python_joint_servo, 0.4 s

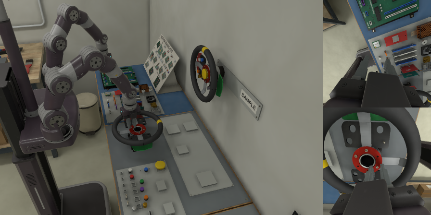R joints -17 20 33 98 1 28 94, 412 -79 980, 1 1 -100, -98 -21 -1, 20. L joints 37 13 18 112 0 37 23, 334 393 1062, 1 0 -100, 87 -50 1, 46. Torso joints 785. Base. Camera 247 -1178 1951, 23 76 -61, 96 -28 2
right.servo_j([-0.299, 0.356, 0.579, 1.702, 0.012, 0.496, 1.644])
right.gripper.move(0.020)
left.servo_j([0.643, 0.229, 0.306, 1.960, 0.005, 0.637, 0.398])
left.gripper.move(0.046)
torso.move(0.785)
base.move(0.000, 0.000, 0.000)

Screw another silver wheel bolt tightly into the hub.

right.servo_j([-0.111, 0.180, 0.574, 1.843, 0.018, 0.537, 0.795])
left.servo_j([0.643, 0.229, 0.306, 1.960, 0.005, 0.638, 0.399])
